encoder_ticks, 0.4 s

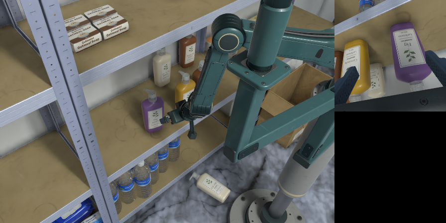R joints -46 77 100 34 -17 62, 442 245 646, 62 -12 -78, 20 98 0, 110. Camera -131 777 1519, 51 -44 -74, -64 -76 0
1522,2920,3190,2432,1852,2756,110

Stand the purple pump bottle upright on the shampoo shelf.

1415,3118,2939,2632,1930,2873,110
